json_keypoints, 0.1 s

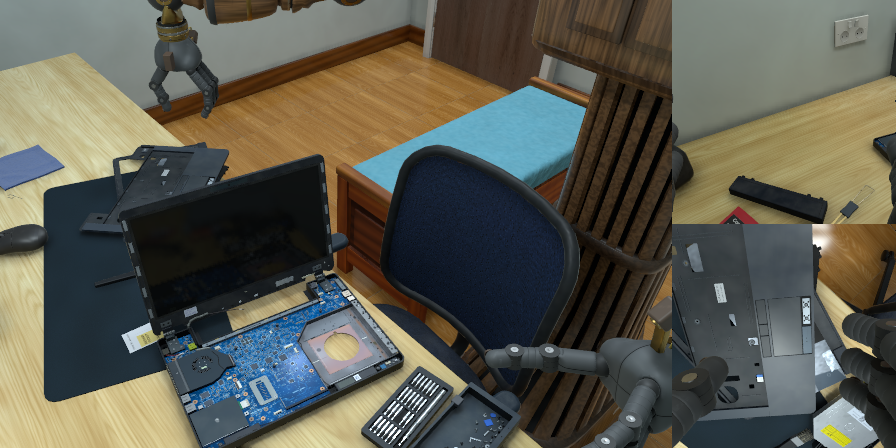R 546 -679 942, 0 2 -100, -70 71 2, 71, tips 0 -45 145, 23 43 147, 0 43 147, -23 43 147. L 662 254 1040, 91 -41 -7, -42 -89 -19, 126, tips 0 76 145, 23 -74 147, 0 -74 147, -23 -74 147. Camera 1008 369 1513, -50 -60 -63, -77 64 0
{"right": {"points": [546.9, -681.2, 1061.7, 578.3, -711.3, 941.1, 514.6, -647.0, 942.4], "thumb": [0.0, -44.9, 144.7], "index": [23.0, 43.4, 146.6], "middle": [0.0, 43.4, 146.6], "ring": [-23.0, 43.4, 146.6]}, "left": {"points": [553.4, 303.1, 1049.1, 632.0, 188.9, 1026.3, 692.9, 318.7, 1054.4], "thumb": [0.0, 75.8, 144.9], "index": [23.0, -74.1, 146.5], "middle": [0.0, -74.1, 146.5], "ring": [-23.0, -74.1, 146.5]}}

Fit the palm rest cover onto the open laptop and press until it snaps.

{"right": {"points": [547.2, -681.2, 1042.3, 578.7, -711.5, 921.6, 514.8, -647.0, 922.9], "thumb": [0.0, -45.3, 144.7], "index": [23.0, 43.8, 146.6], "middle": [0.0, 43.8, 146.6], "ring": [-23.0, 43.8, 146.6]}, "left": {"points": [553.7, 302.9, 1049.7, 632.3, 188.7, 1027.1, 693.2, 318.5, 1055.3]}}
